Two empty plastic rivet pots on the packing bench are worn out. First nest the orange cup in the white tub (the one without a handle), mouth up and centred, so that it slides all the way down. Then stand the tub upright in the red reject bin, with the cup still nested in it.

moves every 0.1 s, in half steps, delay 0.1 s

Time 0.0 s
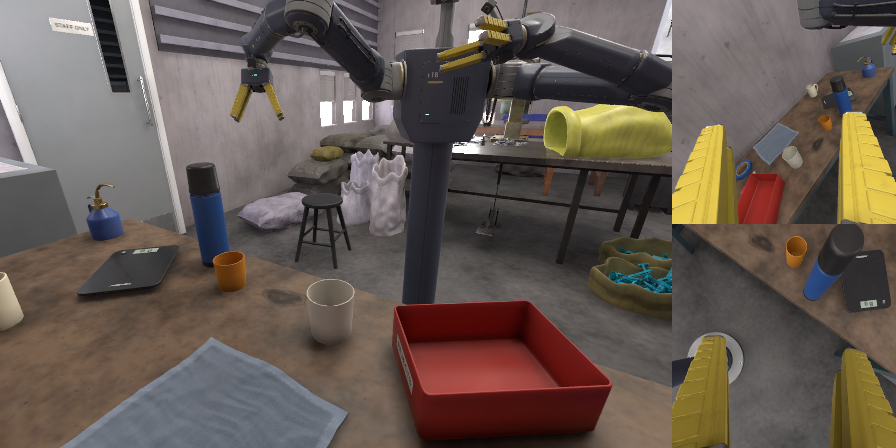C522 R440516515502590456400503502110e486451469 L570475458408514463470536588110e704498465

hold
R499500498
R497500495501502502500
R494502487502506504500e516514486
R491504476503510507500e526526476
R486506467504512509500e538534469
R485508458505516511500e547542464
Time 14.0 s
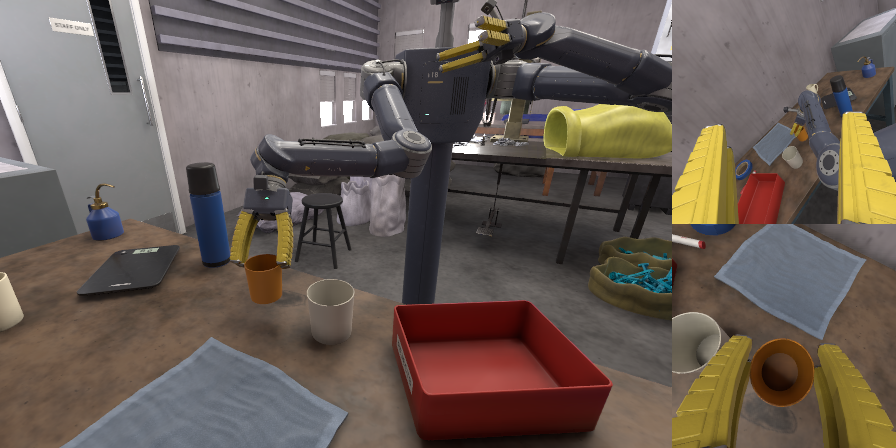C522 R463573391495575434400499508069e547536461 L570475458408514463470536588110e704498465

R572448493502484499500
R587468492502484499500
R592484490500486500500
R588496489500486500500e559498512
R572500493500488500500e544502513
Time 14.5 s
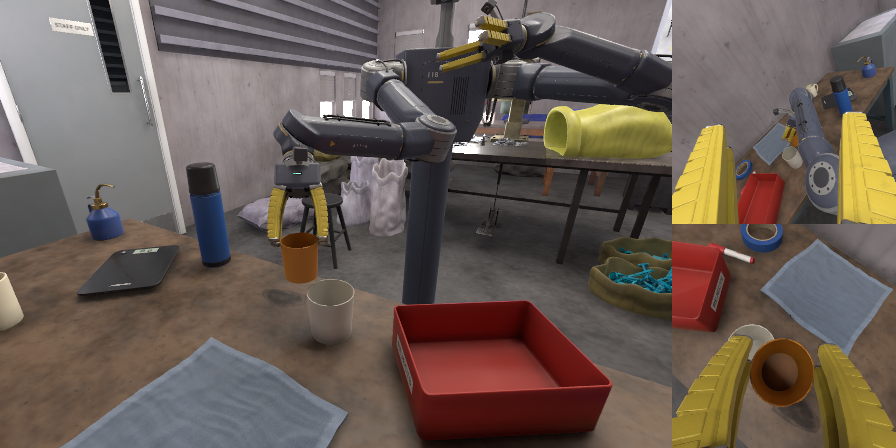C522 R485563389504575434400499493069e561526459 L570475458408514463470536588110e704498465

R549504497499492498500
R525502497499496498500
R508502498
hold
R500500500
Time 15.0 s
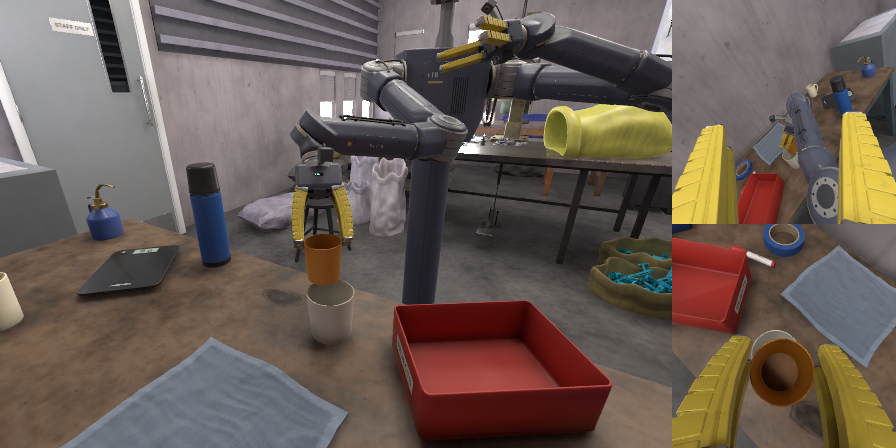C522 R494563388508575434401500488069e568526461 L570475458408514463470536588110e704498465

R501500497
R507502481
R512506465
R515512462
R512520470
R508538483
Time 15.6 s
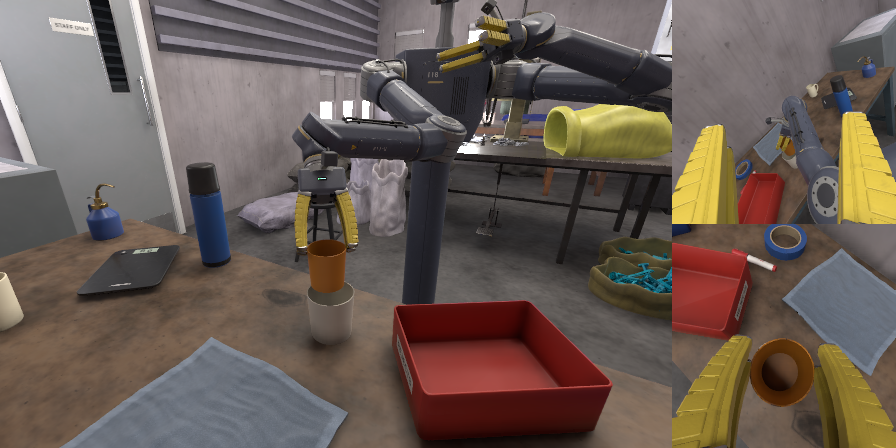C522 R496565382508575435401500488069e567527461 L570475458408514463470536588110e704498465

R502552495
R500560500e492542517
R501558502e491542518
R501550502
R500536500500500500540
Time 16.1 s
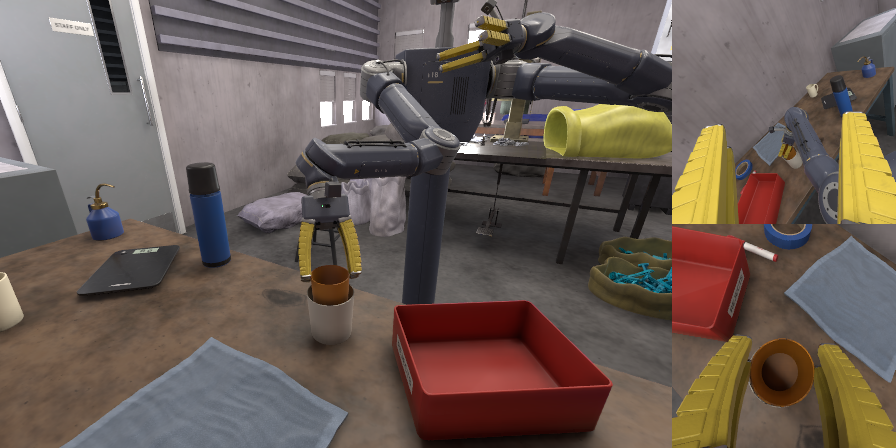C522 R497578380508575435401500488069e565536465 L570475458408514463470536588110e704498465

R500518500
hold
hold
hold
hold
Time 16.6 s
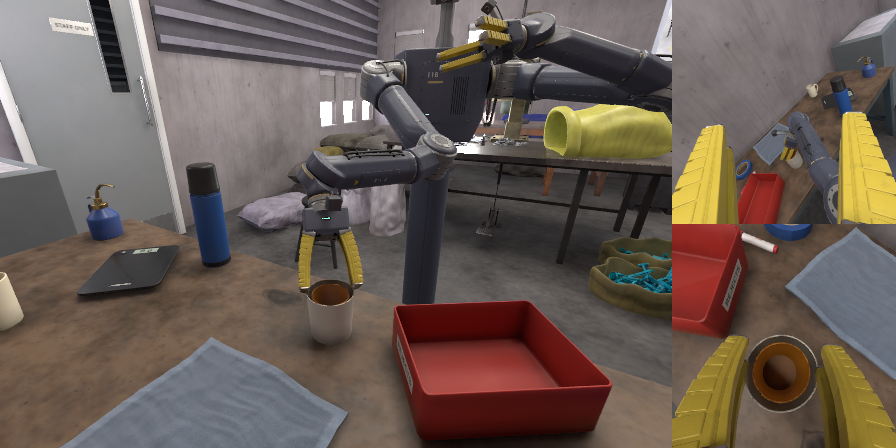C522 R497583380508575434401500488082e565539466 L570475458408514463470536588110e704498465

hold
hold
hold
hold
R500516504498500501500
R499532507496500500500
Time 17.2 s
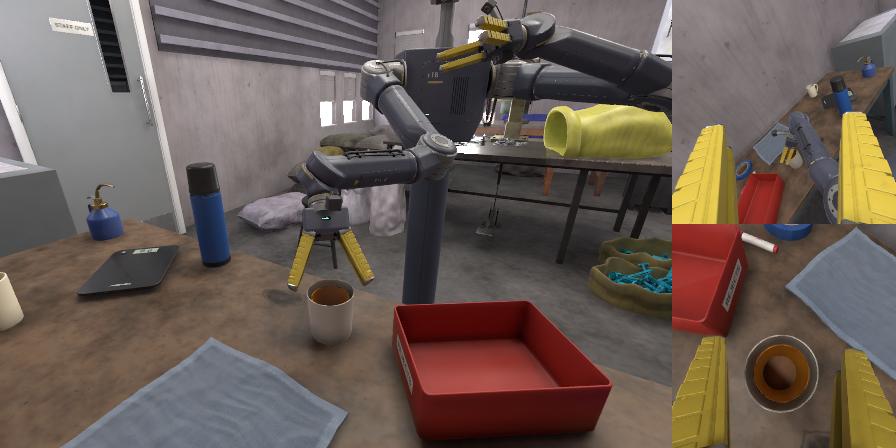C522 R497583380508575434401500488110e565538466 L570475458408514463470536588110e704498465

R499538507
R498532501497500499471
R500524500
R500512500498500501500
hold
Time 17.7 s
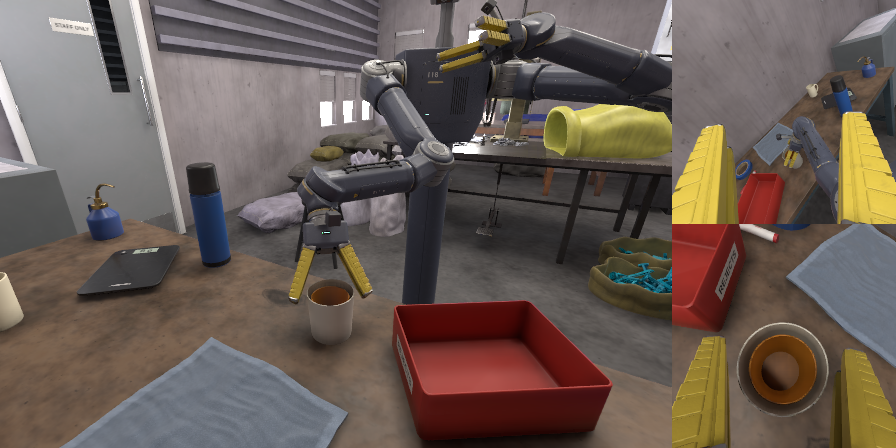C522 R497591381508574433401500488107e564544468 L570475458408514463470536588110e704498465

hold
hold
hold
hold
R500474500
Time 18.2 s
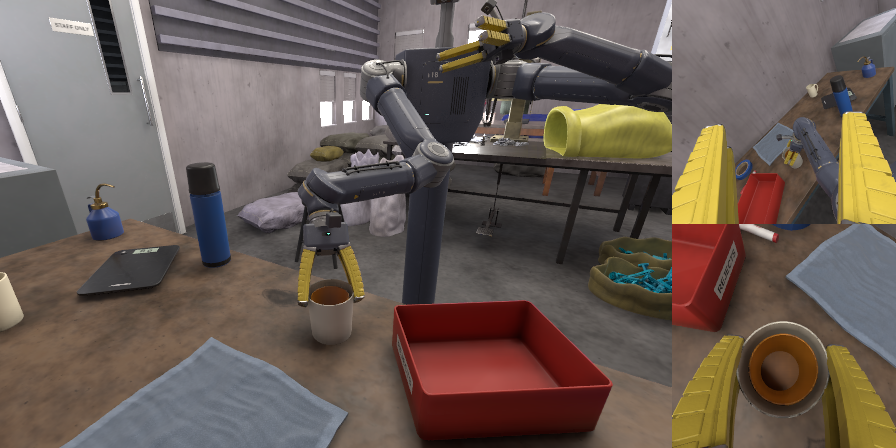C522 R497591381508573432401499488084e564544469 L570475458408514463470536588110e704498465

R502444499
R504418498500494500500
R509408496502486499500e501446473
R528412485502484499500
R553426473500482500500
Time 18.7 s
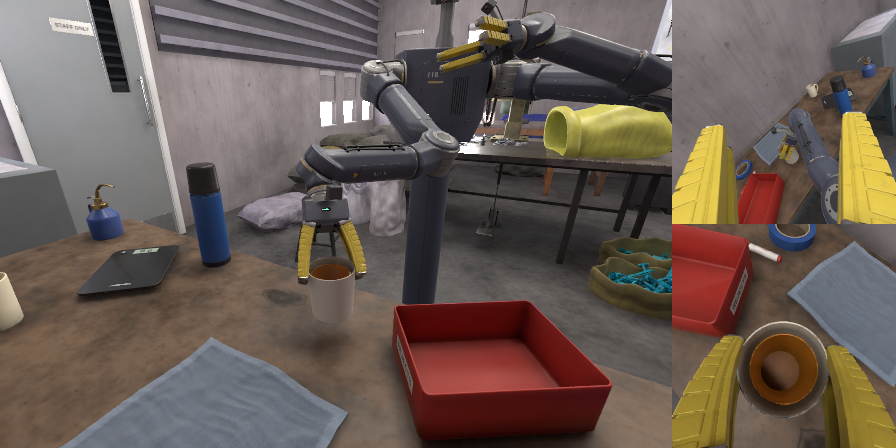C522 R498576380511573433401500483083e566535464 L570475458408514463470536588110e704498465

R575446462500480500500
R585468455500480500500
R591484453500482500500
R593494454500482500500
R593500454499482498500
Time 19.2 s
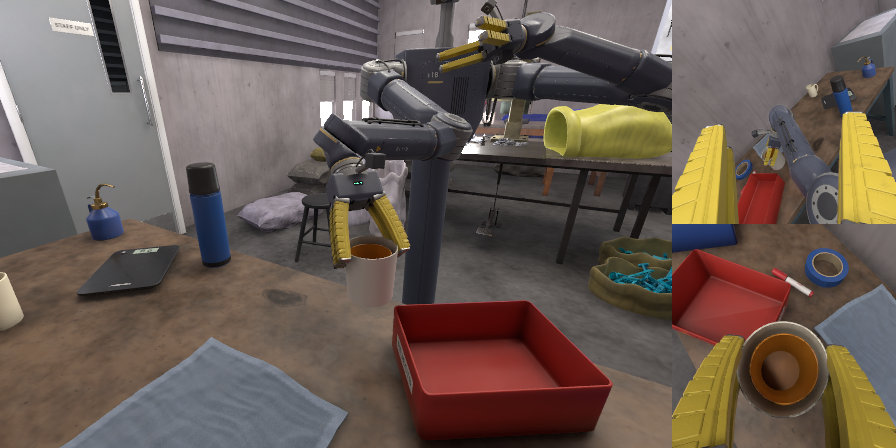C522 R518563370522574436406500467083e572525462 L570475458408514463470536588110e704498465

R591502453499482498500e509500505
R591504455498482501500
R591504455498482501500
R590504456499482498500
R586502457499482498500
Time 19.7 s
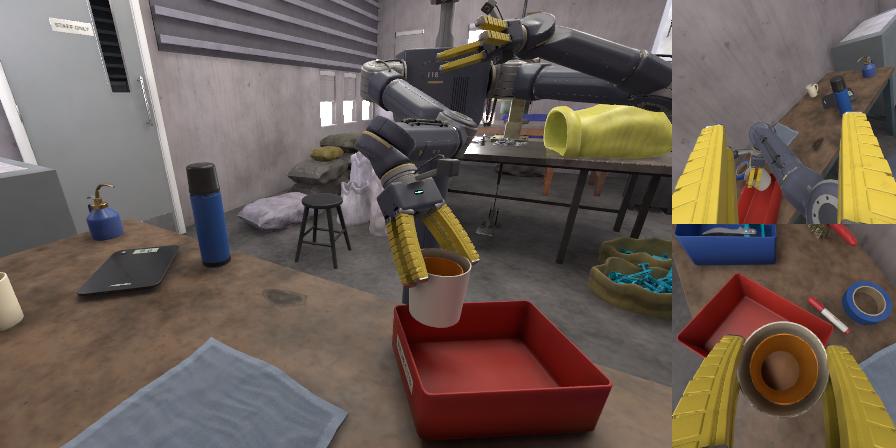C522 R543564358533574441413499451083e574524462 L570475458408514463470536588110e704498465

R570502465499486498500
R550500474500490500500
R524500486
hold
hold
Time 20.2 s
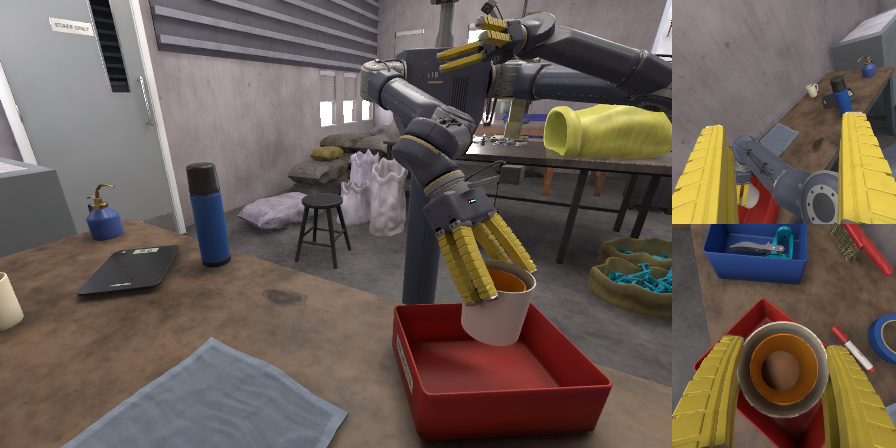C522 R560564349540574445419500441083e571521461 L570475458408514463470536588110e704498465

hold
R500520500
R500542500
R498558501
R498562501
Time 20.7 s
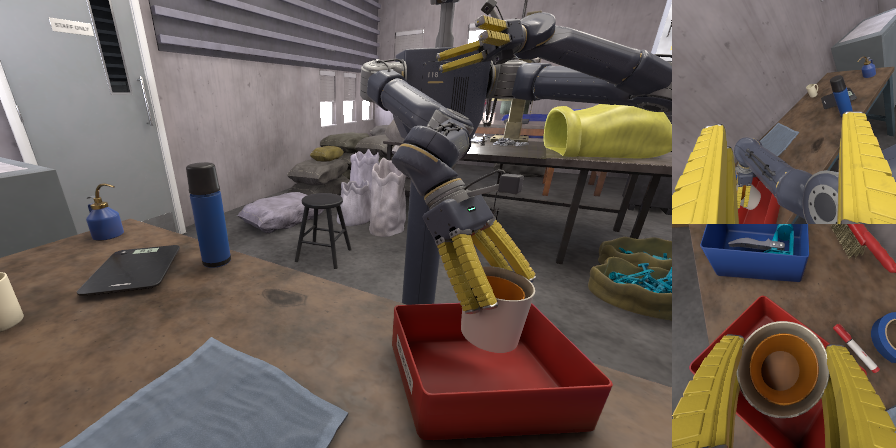C522 R560569349540574445419500441083e570523461 L570475458408514463470536588110e704498465

R500566500
R500562500
R498554501
R498542501
R498532501
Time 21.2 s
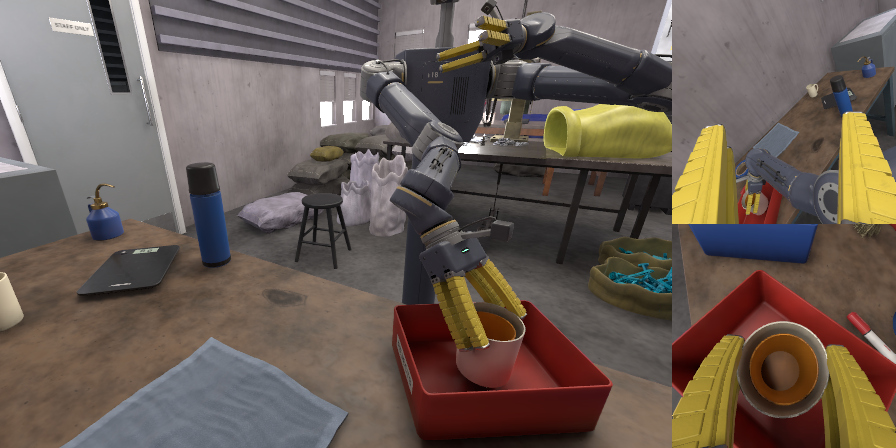C522 R560585349540574445419500441083e565531462 L570475458408514463470536588110e704498465

R501522502498500501517
R500512500
hold
hold
hold
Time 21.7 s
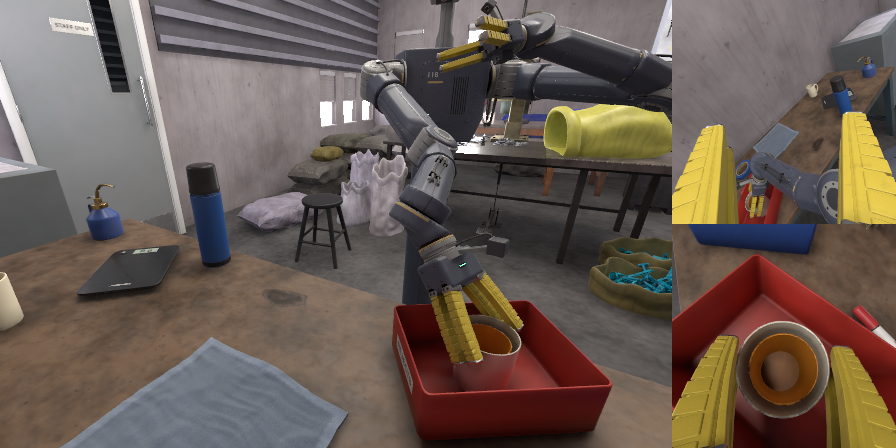C522 R559591349539573445419499441098e563534463 L570475458408514463470536588110e704498465

hold
hold
hold
R500476500
R499456503
R501466502e505500502
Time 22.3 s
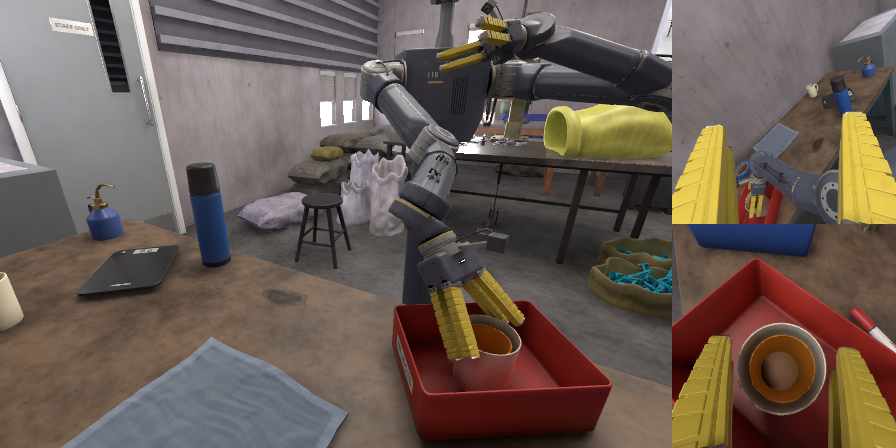C522 R559587349539573444419499441102e564533463 L570475457408514463470536588110e704498465

R500490500e487522506
Re479528508
Re479526508
R500500500499500498500e479526508
Re477526507
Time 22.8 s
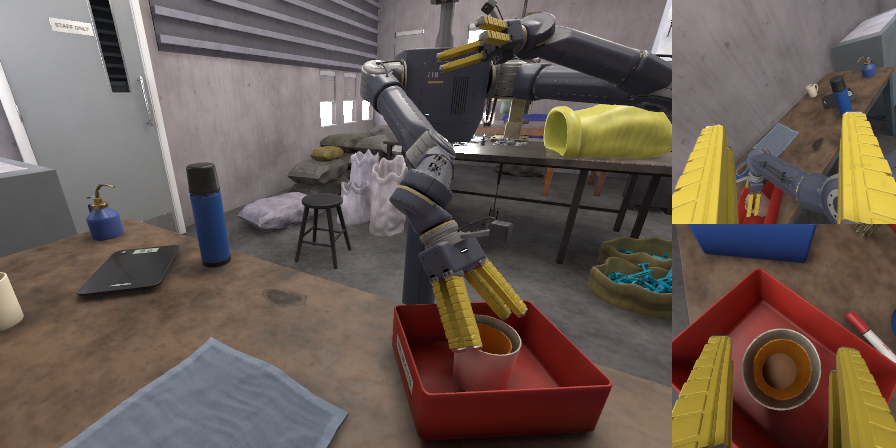C522 R559585350539574445419499441102e563537464 L570475458408514463470536588110e704498465

R500500500e475524507
Re474524506
R501494502499500498508e477520507
R496462506e491510504
R492426511e511496499
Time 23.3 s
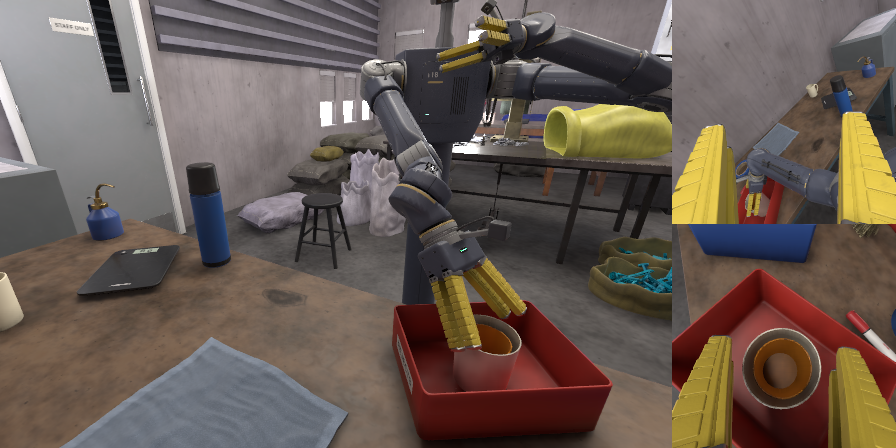C522 R559583350540573445419500442102e556544466 L570475458408514463470536588110e704498465

R485414520e523488498
R481418529e528486498
R478428528
R482444524
R489470514
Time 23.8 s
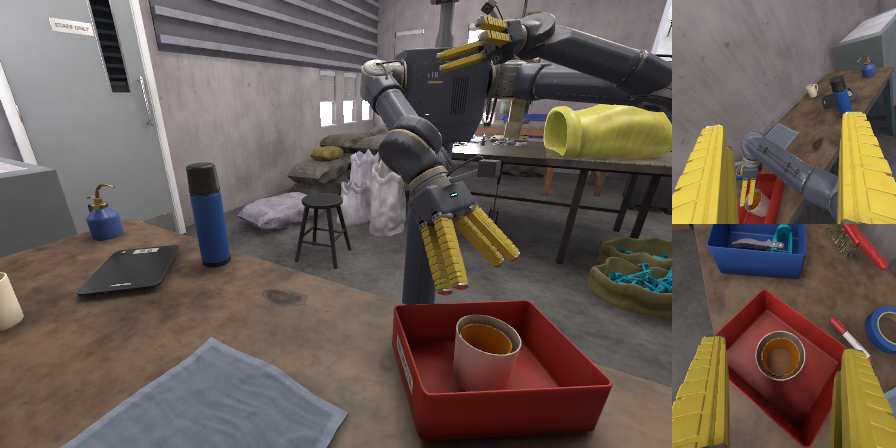C522 R555562356540573444419499442110e562542467 L570475458408514463470536588110e704498465

R496490506
hold
hold
hold
hold
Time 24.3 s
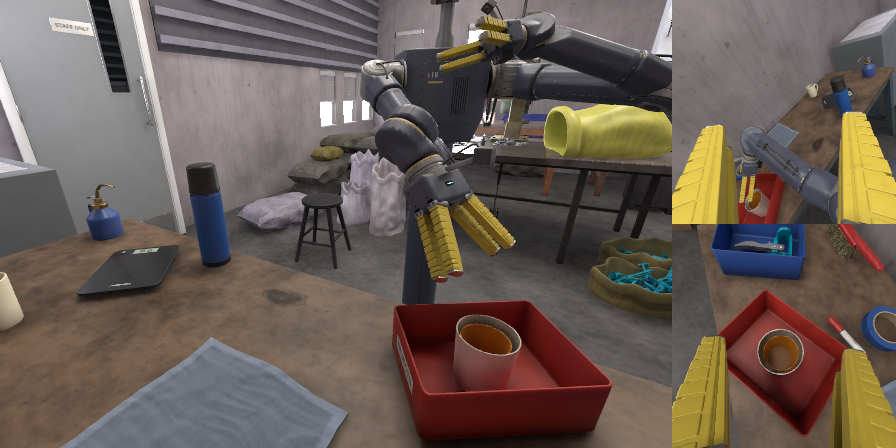C522 R554559358540573444419500441110e564540466 L570475458408514463470536588110e704498465

hold
hold
hold
hold
hold
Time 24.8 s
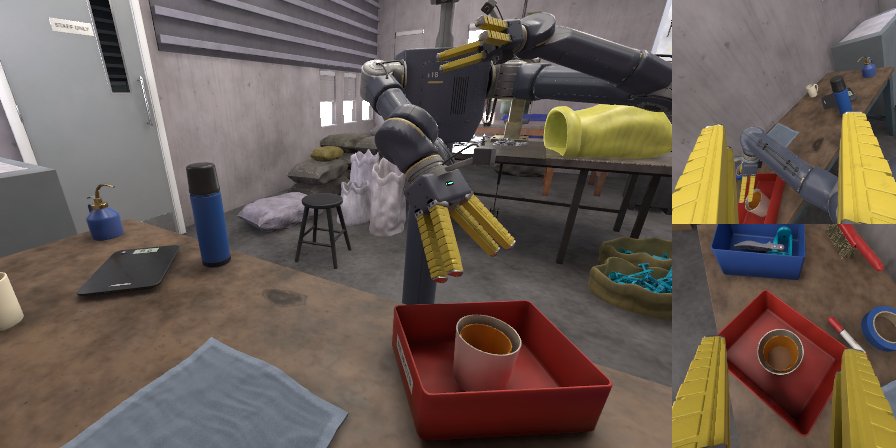C522 R554559358540573444419500441110e564540466 L570475458408514463470536588110e704498465

done
